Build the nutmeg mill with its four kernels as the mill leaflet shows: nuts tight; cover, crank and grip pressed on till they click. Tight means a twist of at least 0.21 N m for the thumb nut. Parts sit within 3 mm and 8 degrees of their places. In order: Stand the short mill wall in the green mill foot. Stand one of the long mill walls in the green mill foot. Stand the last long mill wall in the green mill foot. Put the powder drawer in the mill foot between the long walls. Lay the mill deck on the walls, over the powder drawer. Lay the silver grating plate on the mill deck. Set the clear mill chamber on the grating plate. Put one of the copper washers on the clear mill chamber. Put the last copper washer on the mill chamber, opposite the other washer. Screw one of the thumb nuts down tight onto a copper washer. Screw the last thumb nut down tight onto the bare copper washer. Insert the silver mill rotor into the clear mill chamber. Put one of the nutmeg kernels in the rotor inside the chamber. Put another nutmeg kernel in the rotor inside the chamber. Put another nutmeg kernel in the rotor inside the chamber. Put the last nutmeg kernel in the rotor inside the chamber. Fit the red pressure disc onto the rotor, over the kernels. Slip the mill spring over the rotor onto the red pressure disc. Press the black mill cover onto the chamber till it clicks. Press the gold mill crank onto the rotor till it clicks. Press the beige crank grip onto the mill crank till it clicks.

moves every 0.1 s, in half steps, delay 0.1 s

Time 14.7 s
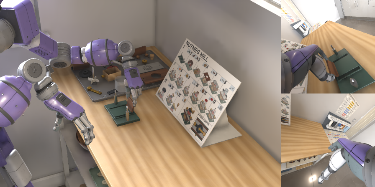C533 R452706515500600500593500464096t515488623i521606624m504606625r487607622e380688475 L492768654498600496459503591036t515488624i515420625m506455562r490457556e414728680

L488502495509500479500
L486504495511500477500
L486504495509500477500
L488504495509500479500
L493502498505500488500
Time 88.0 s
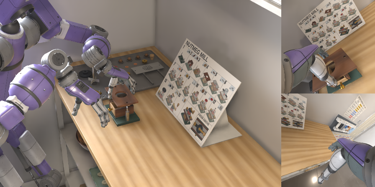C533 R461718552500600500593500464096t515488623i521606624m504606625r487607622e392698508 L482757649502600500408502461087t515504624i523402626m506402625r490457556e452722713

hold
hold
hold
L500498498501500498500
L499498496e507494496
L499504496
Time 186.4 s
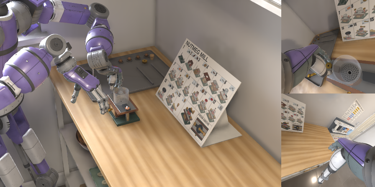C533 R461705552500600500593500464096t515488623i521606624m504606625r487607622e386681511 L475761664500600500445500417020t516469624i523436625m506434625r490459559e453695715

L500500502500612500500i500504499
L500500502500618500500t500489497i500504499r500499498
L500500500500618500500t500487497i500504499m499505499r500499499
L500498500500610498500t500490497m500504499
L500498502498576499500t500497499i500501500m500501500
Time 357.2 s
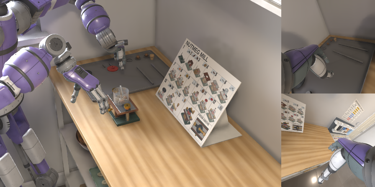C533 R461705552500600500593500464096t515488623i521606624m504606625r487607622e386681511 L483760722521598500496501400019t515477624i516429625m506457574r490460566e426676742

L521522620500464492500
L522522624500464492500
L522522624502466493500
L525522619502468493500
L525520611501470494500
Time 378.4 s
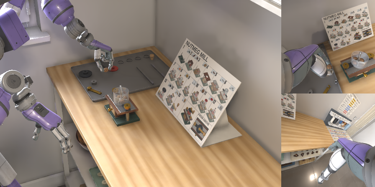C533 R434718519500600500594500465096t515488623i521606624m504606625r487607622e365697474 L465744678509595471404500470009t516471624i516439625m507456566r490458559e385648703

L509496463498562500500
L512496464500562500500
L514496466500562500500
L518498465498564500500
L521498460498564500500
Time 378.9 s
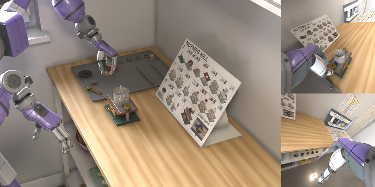C533 R434718519500600500594500465096t515488623i521606624m504606625r487607622e365697474 L467743668491595471404500529009t516471624i516439625m507456566r490458559e400643696

L525498453498562500500t500494499
L528496446500562500500
L529496443500562500500
L529498443498562500500
L526504448498558500500
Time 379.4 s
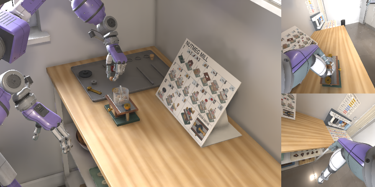C533 R434718519500600500594500465096t515488623i521606624m504606625r487607622e365697474 L474742654475595481437499578009t515471624i516439625m507456566r490458559e418649687

L521510458500552498500
L515524470500534498500
L510534481
L504524491498502500500
Li501504499
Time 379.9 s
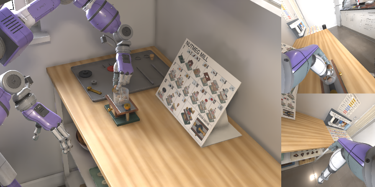C533 R435718519500600500594500465096t515488623i521606624m504606625r487607622e365697474 L478748647471595488460500592009t515471624i516439625m507456566r490458559e428657682

Lt500495499m500500501
L500500500i500504499r500501501
hold
hold
hold
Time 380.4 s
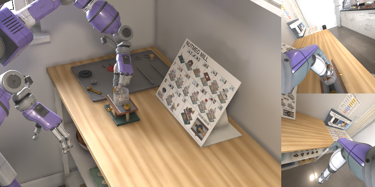C533 R434718519500600500594500465096t515488623i521606624m504606625r487607622e365697474 L478748647471595487460500591009t515471624i515438625m507456567r490459560e428657682

L500508500
L498514500502500500500
L500514500
L500510498
hold
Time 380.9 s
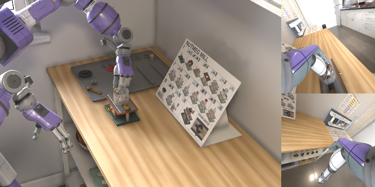C533 R434718519500600500594500465096t515488623i521606624m504606625r487607622e365697474 L478750647472595488460499591009t515471624i515438625m507456567r490459560e429658682

L500502500
hold
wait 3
Lt500497499i501503499m500500501
L500502500t500499500i500501500m500500501
Lt500501500i500499500m500500499
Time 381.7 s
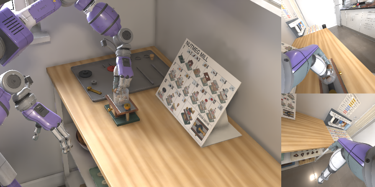C533 R434718519500600500594500465096t515488623i521606624m504606625r487607622e365697474 L478751647472595488460500591009t515471624i516438625m507456568r490459560e429659682

Lt500501500m500500499
Lt500502500i500498500
Lt500503500i500497500
Lt500504500i499496500
Lt500504500i499496500
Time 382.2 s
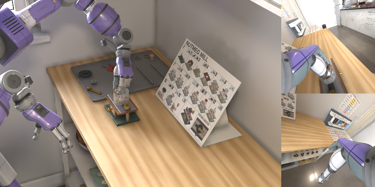C533 R434718519500600500594500465096t515488623i521606624m504606625r487607622e365697474 L478751647472595488460500591012t515473624i516436625m507456567r490459560e429659682

Lt500504500
Lt500504500i500497500
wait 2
Lt500499500i500500501m499500507r500501506
Lt500495499i500504499m499500505r500501504
Lm500500501r500499500
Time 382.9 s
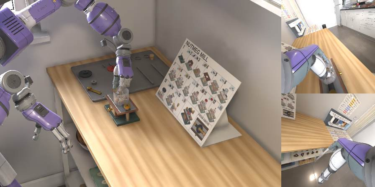C533 R434718519500600500594500465096t515488623i521606624m504606625r487607622e365697474 L478751647472595488460500591015t515475624i515434625m506457571r490460563e429659682

Lt500495500i500504499m500500497r500500497
Lt500502501i500496501m500500502r500500503
Lm500501503
Lm500500504
L502500501t499498501i499501501
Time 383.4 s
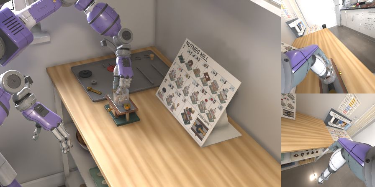C533 R434718519500600500594500465096t515488623i521606624m504606625r487607622e365697474 L478751647472595488460500591012t515473624i516434625m506457572r490460566e429659682

L509498504t500496501
L516498508t500496500i500504500
L519498512t500495499i500505499r500500499
L519498510t500499500i500502500
L512498505
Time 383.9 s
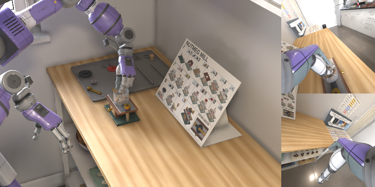C533 R434718519500600500594500465096t515488623i521606624m504606625r487607622e365697474 L481750649472595488460500591006t515468624i515438625m506457574r490459566e431661681

Lt500501500
Lr500500501
Lt500496500i501504500
Lt500495500i501506500
Lt500495500i501506500
Lt500495500i500506500
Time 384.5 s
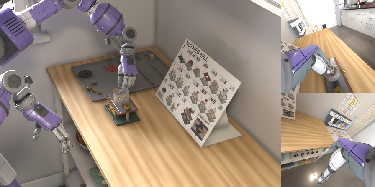C533 R434718519500600500594500465096t515488623i521606624m504606625r487607622e365697474 L482750649472595488460500591001t515465624i516442626m506457574r490459566e431661680

Lt500495500i501506500
Lt500497499i500504498r500500499
L500500500t500495498i501507497m500500497r500500497
Li501506497
Lt501491498i501508498m500500497r500500497
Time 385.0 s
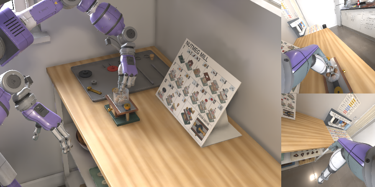C533 R434718519500600500594500465096t515488623i521606624m504606625r487607622e365697474 L482750649472595488460500591000t515464625i516444626m506457573r490459565e431661680

Lm500500497r500500497
hold
Lt501493498m500500497r500500497
hold
L500500500500502500500
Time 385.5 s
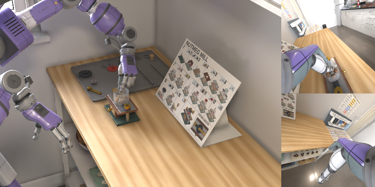C533 R434718519500600500594500465096t515488623i521606624m504606625r487607622e365697474 L482750649472595488460500591000t515463625i516444626m506457568r490459560e431661680

L500500500500514500500m500499499r500499499
L500500498500526500500
L501500498500530500500
L501500498500528500500
L500500500500518500500
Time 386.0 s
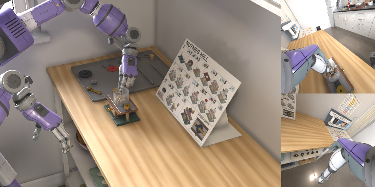C533 R434718519500600500594500465096t515488623i521606624m504606625r487607622e365697474 L482750649470595492474500597000t515463625i516444626m506456567r490458559e434663677

L500500500500504500500
L500500502500482500500
L499500502500462500500
L499500502500456500500
L499500502500456500500
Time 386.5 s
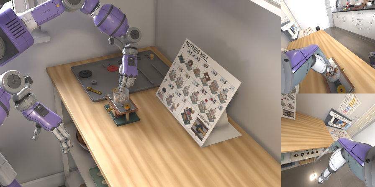C533 R435718519500600500594500465096t515488623i521606624m504606625r487607622e365697474 L482750649471595491469500595000t515463625i516444626m506456567r490458559e433662679

L499500502500456500500
L499500502500460500500
L499500502500476500500
L500500500500496500500
L501500498500514500500
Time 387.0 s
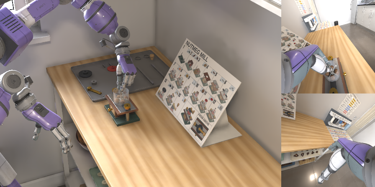C533 R434718519500600500594500465096t515488623i521606624m504606625r487607622e365697474 L482750650476595481438499578000t515463625i516444626m506456567r490458559e426657685

L501500498500526500500
L501500498500530500500
L500500500500526500500
L500500500500514500500
hold
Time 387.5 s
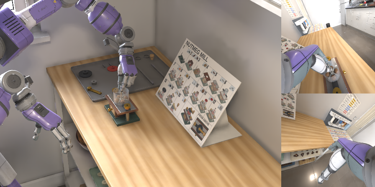C533 R434718519500600500594500465096t515488623i521606624m504606625r487607622e365697474 L482750650472595487456499590000t515463625i516444626m506456567r490458559e430660682

hold
hold
L500500500500504500500t501497499i501504499
L500500500500506500500t500501500i500499500
hold
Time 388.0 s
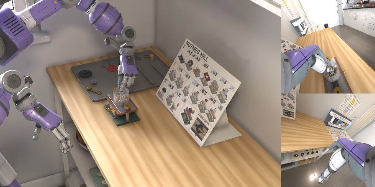C533 R434718519500600500594500465096t515488623i521606624m504606625r487607622e365697474 L482750650472595487457500590000t515463625i516444626m506456567r490458559e430661681

Lt500501500i500498500
L500500500t500502500i499498500
Lt500503500i499497500
Lt500507499i499492499m500500502r500501503
Lt500505499i499493499r500501505
Li499496500m500500502r500501505
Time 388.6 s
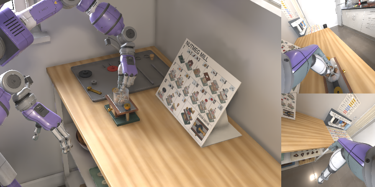C533 R434718519500600500594500465096t515488623i521606624m504606625r487607622e365697474 L482750649472595488458500591007t515469625i515438626m507456568r490459560e430661681

Li500499500m500500502r500500504
L500486502m500500502
L499458504m500500502
L496444519501492498500t501504501i500496500m500500502r500500501
L491458547503472497500t501505500i500495500m500500502
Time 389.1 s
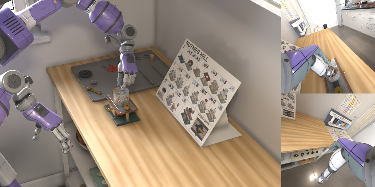C533 R435718519500600500594500465096t515488623i521606624m504606625r487607622e365697474 L482744650472595487458500591011t515471624i515435625m507456571r490459565e427656682

L484484576505452497500m500500502
L480510594507440496500t500502500
L480524595507438496500m500500501
L482528593507436496500m500501501
L483526589509436494500
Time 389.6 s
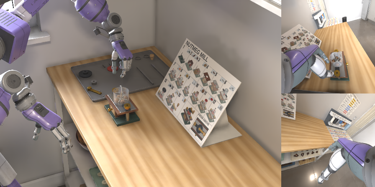C533 R434718519500600500594500465096t515488623i521606624m504606625r487607622e365697474 L478744672484597482420498560018t515476624i515431626m507456573r490459566e411650694

L484526584509436494500
L485524580509436496500
L484526586510434498500
L483526589510436500500
L482528593511438503500
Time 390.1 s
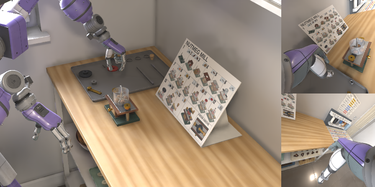C533 R434718519500600500594500465096t515488623i521606624m504606625r487607622e365697474 L474750693498599483400499509017t515476625i515431626m507457574r490459566e401650699

L483530599511436503500
L482530605511436503500
L481532610510436506500
L483532615510436506500
L483534615509438504500
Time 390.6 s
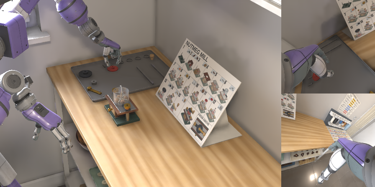C533 R434718519500600500594500465096t515488623i521606624m504606625r487607622e365697474 L468759724501600493416497445017t515476625i515431626m507457574r490459566e403654700

L483532607509444504500e554532485
L486526594509454504500e560532477
L492520570507468502500
L497512546504478501500
L500504518
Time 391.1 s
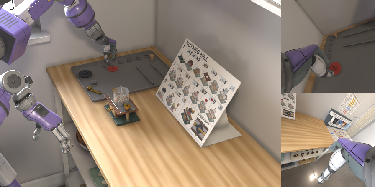C533 R435718519500600500594500465096t515488623i521606624m504606625r487607622e365697474 L464767748500600499447499415017t515476625i515431626m507457574r490459566e416662695

hold
hold
L502500500
hold
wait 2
L509520496
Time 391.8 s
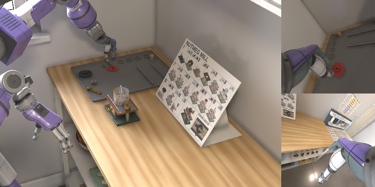C533 R434718519500600500594500465096t515488623i521606624m504606625r487607622e365697474 L464767750500600500449500414017t515476625i515431626m507457574r490459566e417662695

L518540491
L515544494
L508532498t500497500i500503500
L501526498t500491500i500509500
L502522500t500495500i500506500
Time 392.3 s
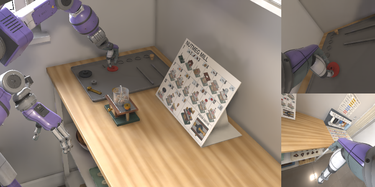C533 R435718519500600500594500465096t515488623i521606624m504606625r487607622e365697474 L467776748500600500449500414015t515474625i515432626m507457574r490459566e417671698

L502514500t500494498i500506498m500500499r500500499
L500506500t499498500i500503500m499500501r500501500
Lt499497500i500504500
Lt500499500i500501500
Lt501495498i501504498m500500497r500499498
